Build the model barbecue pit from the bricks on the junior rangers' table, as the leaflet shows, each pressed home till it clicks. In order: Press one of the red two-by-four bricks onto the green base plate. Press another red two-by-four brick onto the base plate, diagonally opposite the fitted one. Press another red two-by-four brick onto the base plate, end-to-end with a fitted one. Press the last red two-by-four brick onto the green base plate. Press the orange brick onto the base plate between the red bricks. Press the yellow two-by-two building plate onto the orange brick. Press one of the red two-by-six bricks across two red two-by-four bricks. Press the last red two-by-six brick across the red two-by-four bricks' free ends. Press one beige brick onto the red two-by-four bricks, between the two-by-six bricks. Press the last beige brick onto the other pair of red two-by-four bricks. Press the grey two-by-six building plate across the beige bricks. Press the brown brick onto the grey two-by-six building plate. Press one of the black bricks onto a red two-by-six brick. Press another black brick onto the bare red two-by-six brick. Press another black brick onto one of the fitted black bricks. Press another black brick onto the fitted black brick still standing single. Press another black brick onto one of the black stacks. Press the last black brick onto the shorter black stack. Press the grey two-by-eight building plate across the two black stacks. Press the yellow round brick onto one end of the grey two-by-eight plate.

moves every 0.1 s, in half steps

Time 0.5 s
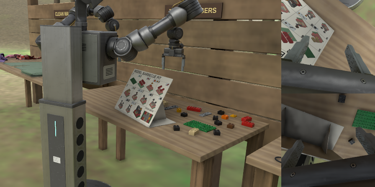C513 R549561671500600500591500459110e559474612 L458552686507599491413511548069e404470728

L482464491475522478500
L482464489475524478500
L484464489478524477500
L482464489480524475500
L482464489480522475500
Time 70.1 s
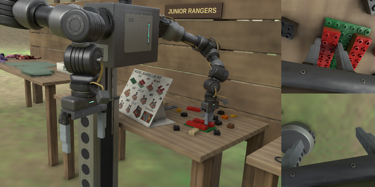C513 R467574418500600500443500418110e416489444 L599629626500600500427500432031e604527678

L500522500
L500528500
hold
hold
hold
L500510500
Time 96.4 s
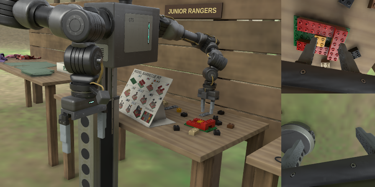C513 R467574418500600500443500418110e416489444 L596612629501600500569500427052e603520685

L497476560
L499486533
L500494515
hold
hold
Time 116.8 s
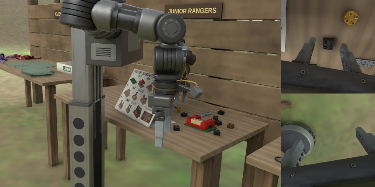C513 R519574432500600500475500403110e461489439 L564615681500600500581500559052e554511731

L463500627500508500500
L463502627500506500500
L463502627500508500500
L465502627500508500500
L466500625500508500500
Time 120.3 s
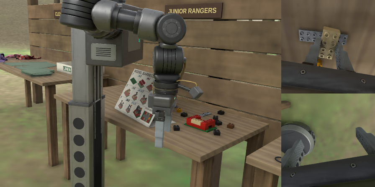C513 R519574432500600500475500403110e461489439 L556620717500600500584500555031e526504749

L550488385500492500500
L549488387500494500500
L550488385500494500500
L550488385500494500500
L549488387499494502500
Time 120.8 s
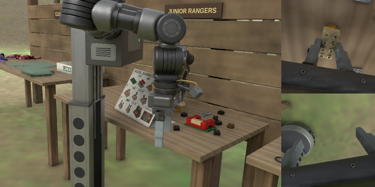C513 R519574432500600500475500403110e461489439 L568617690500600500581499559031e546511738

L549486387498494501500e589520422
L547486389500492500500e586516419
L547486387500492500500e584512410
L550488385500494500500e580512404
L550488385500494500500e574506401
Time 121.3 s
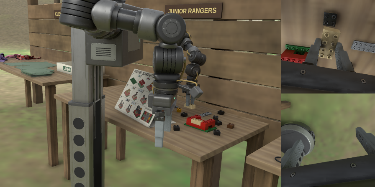C513 R519574432500600500475500403110e461489439 L580614664500600500577500563031e566515718

L550488385500494500500
L549488387501492498500
L549488387500492500500
L546492392
L536504412500496500500
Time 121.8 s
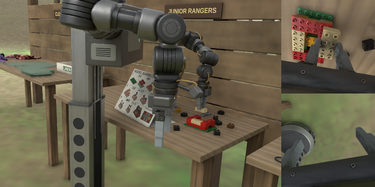C513 R519574432500600500475500403110e461490439 L591612638499600500574500567031e580517693

L525518441499496498500
L513522470
L505518491
L500510500
L499506502500500500500
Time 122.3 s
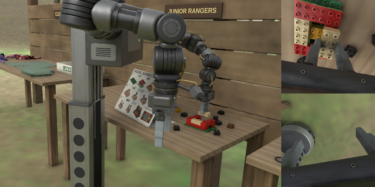C513 R519574432500600500475500403110e461490439 L594616632501600500573500569031e582520685

hold
hold
L500500500
hold
hold
L500508500497500497500
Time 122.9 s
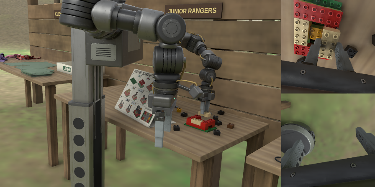C513 R519574432500600500475500403110e461490439 L594616632500600500573500569031e582520685

L502516499493500494500
L502522501493500494500
L501520502
L499512504
L497506503
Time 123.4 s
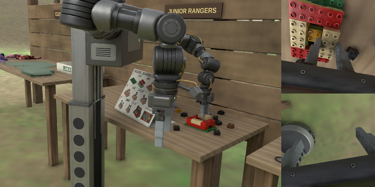C513 R519574432500600500475500403110e461490439 L594620632504600497573500569031e580523688

L498504501503500503500
L498508499506500508500
L498514499506500508500
L500518500
L499518502502500501500
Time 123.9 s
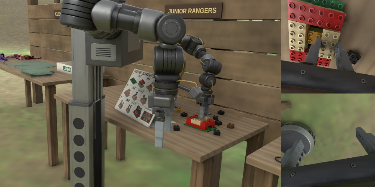C513 R519574432500600500475500403110e461490439 L594623632499600500573501569031e581524684

L499514502
L499512502e502500494
L500516500
L500522500
L500528500
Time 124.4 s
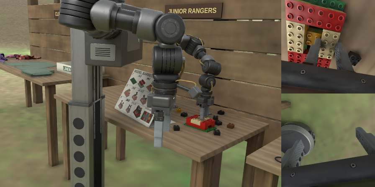C513 R518574432500600500475500403110e461489439 L594624632500600500573500569031e581525683

hold
hold
hold
L500510500
L500502500500500500510
L500500500500500500508
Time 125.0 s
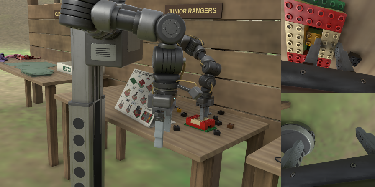C513 R519574432500600500475500403110e461490439 L594625632500600500573500569032e581525683

hold
L500498500
L498492499
L501472502500508500500
L505452512500520500513
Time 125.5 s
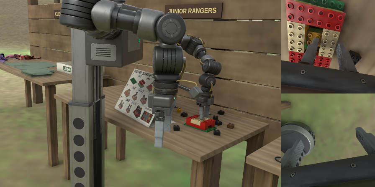C513 R519574432500600500475500403110e461490439 L594622633500600500574500567039e581524684

L516448546500550500500
L525462586499578502500
L531484615499600502500e481454582
L537500623500606500500
L539508624500608500500
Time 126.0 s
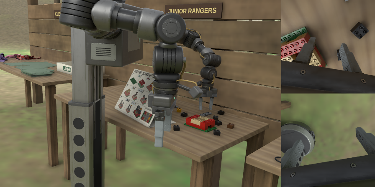C513 R519574433500600500475500403110e461489439 L600616654500600500600500505052e579514698

L537510623500608500500
L537510623500606500500
L535514618500604500500e477478545
L529522596501588498500e489488524
L520530566501568498500
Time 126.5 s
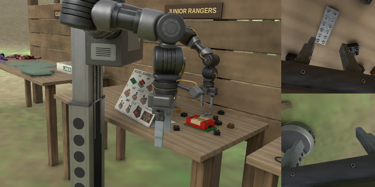C513 R519574433500600500475500403110e461489439 L608620680500600500574500432052e573509710

L510526532500538500500
L505512512500516500500
hold
hold
L498500499
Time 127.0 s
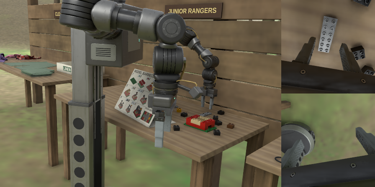C513 R519574432500600500475500403110e461490439 L609622683500600500565500424052e573510710

hold
L498506499
L496532501500498500500
L495560503500496500493
L495566503
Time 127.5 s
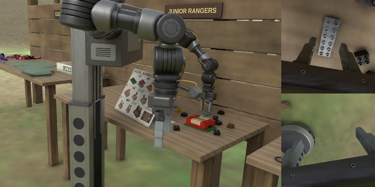C513 R519574432500600500475500403110e461490439 L608629683500600500566500425045e573514709

L499548502
L500522500
hold
hold
L500500500500500500460
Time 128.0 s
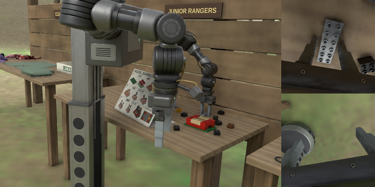C513 R519574432500600500475500403110e461490439 L608634683500600500567500425045e573518707

L502500501500500500460
L500500500500500500460
L500500500500500500469
L500496500
L499478496
L494456486
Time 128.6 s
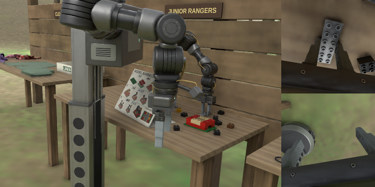C513 R519574432500600500475500403110e461490439 L608633683500600500567500425031e573518707

L484444456
L472448425500498500500
L462458400e521480471
L461466391e527484456
L457472388
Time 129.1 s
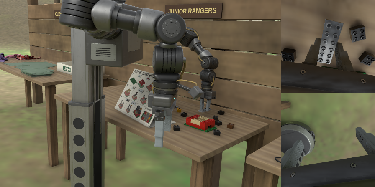C513 R519574432500600500475500403110e461489439 L601622666500600500567500426031e576511704

L461472389500498500500
L459474388
L459474388
L459474390499498502500
L460478393e526496418
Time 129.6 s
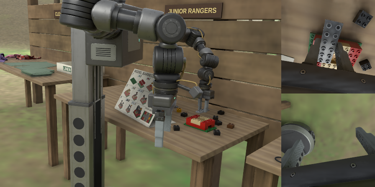C513 R519574432500600500475500403110e461490439 L592615640500600500568500427031e583511689

L470494416
L478512440
L488520469
L495516488
L500510500
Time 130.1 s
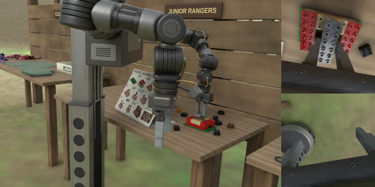C513 R519574432500600500475500403110e461489439 L588617627500600500569500427031e585514678

L499506502
hold
hold
hold
hold
L500510500
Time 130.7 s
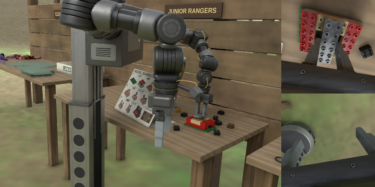C513 R519574432500600500475500403110e461490439 L588618627500600500569500427031e585514678

L500520500
L500524500
L500516500
L500512500
L500510500
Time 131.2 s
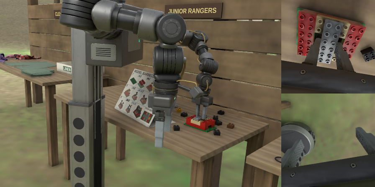C513 R519574432500600500475500403110e461489439 L588621627500600500569500427031e585517677

L500512500
L500516500
L500522500
L500526500500498500500
L500526500
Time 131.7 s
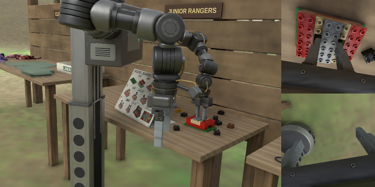C513 R518574432500600500475500403110e461489439 L588623627500600500569500427031e584518676

hold
hold
hold
L500510500
L500502500500500500510
L500498500500500500508
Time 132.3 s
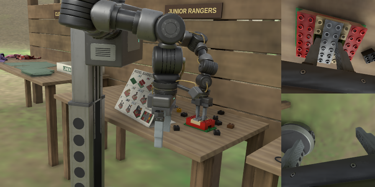C513 R519574432500600500475500403110e461490439 L588623627500600500569500428031e584518676

hold
hold
L498496499
L500478500
L508460500499498502513
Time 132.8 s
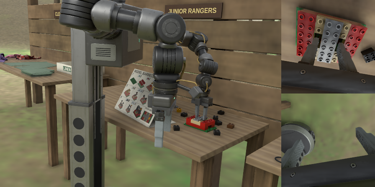C513 R519574432500600500475500403110e461490439 L588622627500600500569500427039e585518677

L537452500499496502500
L571462498500494500500e509462492
L597480497500492500500
L609496496500492500500
L611508497500492500500
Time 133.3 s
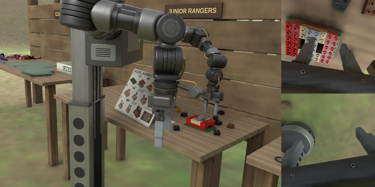C513 R519574432500600500475500403110e461490439 L604614626500600500572500431052e586511674

L611510497500492500500
L609512498501492498500
L605514497501492498500
L580524498501494498500
L552532498
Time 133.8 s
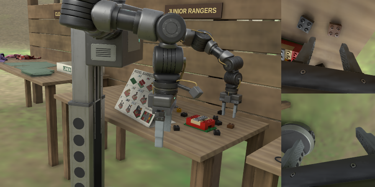C513 R519574432500600500475500403110e461490439 L628618626499600500576501436052e587516658

L525526499501498498500
hold
hold
L499500502
hold
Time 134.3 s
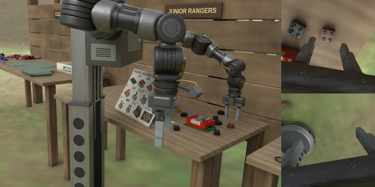C513 R519574432500600500475500403110e461490439 L631621626500600500577500436052e586519653

L501514502500498500500
L500538506500496500500
L498554508500496500493
L498552506
L500536500
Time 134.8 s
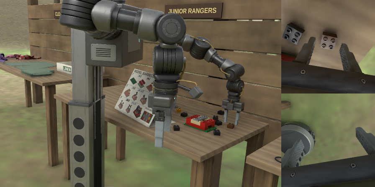C513 R519574432500600500475500403110e461490439 L631629627500600500578500438052e583526649

L500524500
L501516498
hold
hold
hold
L499500502500500500460
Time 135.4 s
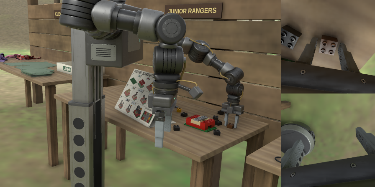C513 R519574432500600500475500403110e461490439 L631632627500600500578500438045e582530646

L499498502500500500460
L500498500500500500460
L500500500500500500463
hold
hold
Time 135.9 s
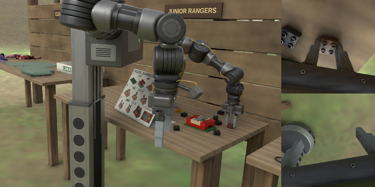C513 R519574432500600500475500403110e461490439 L631632627500600500578500438031e582530646

L498486499
L498460499500502500500
L489428501500504500500
L475402501498506501500e530408584
L448398502499508502500
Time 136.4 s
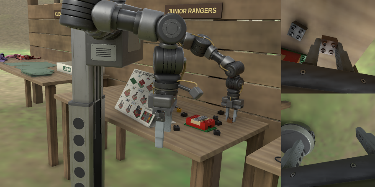C513 R519574432500600500475500403110e461490439 L629621627501600500577500436031e586519656

L418412503499508502500
L391440502500510500500
L379468502499510502500
L372488503499510502500e494488557
L370500502499508502500
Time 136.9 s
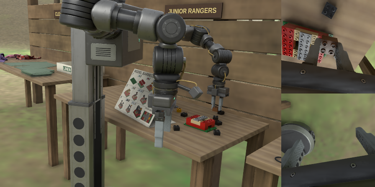C513 R519574432500600500475500403110e461489439 L606608627501600500572499430031e586508676

L387514503499508502500
L415530500501506502500
L448534502501504502500
L475528499
L494516500
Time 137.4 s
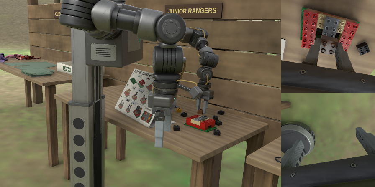C513 R519574432500600500475500403110e461490439 L588613627500600500569500427031e585512679

L500508500
L500504500
hold
hold
hold
L499510502
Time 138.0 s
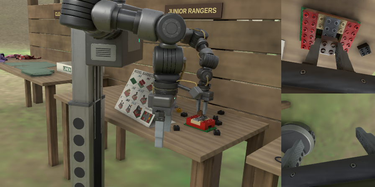C513 R519574432500600500475500403110e461490439 L588614627500600500569500427031e585513678

L501520502
L499522502
L502516501
L500512500
L500510500
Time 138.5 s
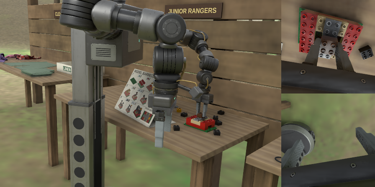C513 R519574432500600500475500403110e461490439 L588618627500600500569500427031e585516678

L500512500
L500516500
L500522500
L500524500500500500500
L500522500
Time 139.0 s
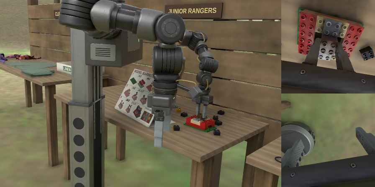C513 R518574432500600500475500403110e461490439 L588620627500600500569500427031e585517678

hold
hold
L500512500
L500502500500500500510
L500498500500500500508
hold
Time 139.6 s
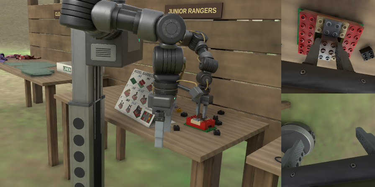C513 R519574432500600500475500403110e461490439 L588620627500600501569500427033e585517678

hold
L500496500
L500478500
L505462504500502500500
L530458511500508500500
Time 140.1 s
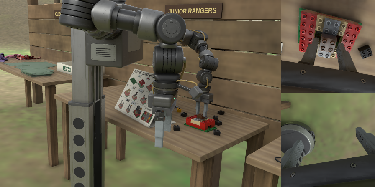C513 R519574432500600500475500403110e461490439 L588616627501600501569500427039e585515678

L556468522499514502513e503466511
L583490530499518502500e502474509
L594510535500522500500e502488499
L598524537500522500500
L592526533500522500500
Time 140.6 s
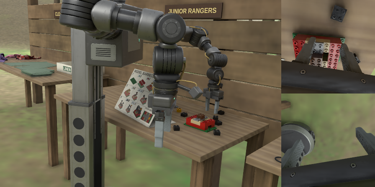C513 R519574432500600500475500403110e461490439 L606614634500600500557500418052e585510679

L573528527498516499500
L547532518499512498500
L523524509
L508510502501504498500
hold
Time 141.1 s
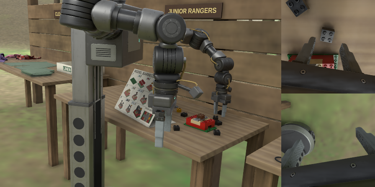C513 R519574432500600500475500403110e461490439 L617620638500600500550500413052e586513676

hold
hold
L508498523500498500500
L519496549
L531494582500496500500
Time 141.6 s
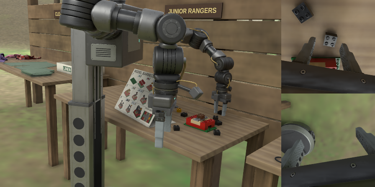C513 R519574432500600500475500403110e461490439 L619619643500600500550500413052e585513678

L538494600500494500500
L541492612500494500500
L542492614500494500500e490488543
L542490614500494500500
L543490612500494500500
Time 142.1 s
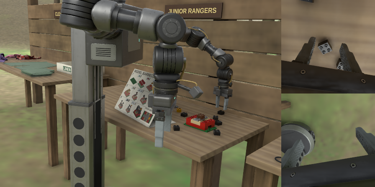C513 R519574432500600500475500403110e461490439 L628617669500600500554500416052e583511689

L543492612500494500500
L541498610
L531510588500496500500
L523522559
L511520528
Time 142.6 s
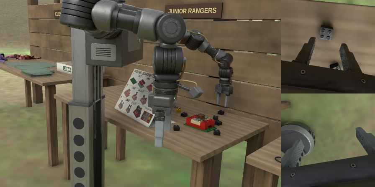C513 R519574432500600500475500403110e461490439 L635619690500600499557500418052e582515690

L505510510
hold
hold
hold
L492498477500480500500
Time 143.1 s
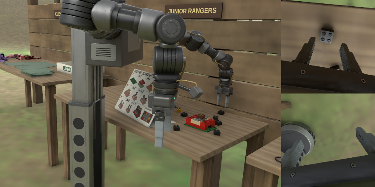C513 R519574432500600500475500403110e461490439 L636620690500600500557500418052e582517689

L481496449500460500500
L471494414500436500500
L463492396500422500500
L460490386500414500500
L459490382500410500500
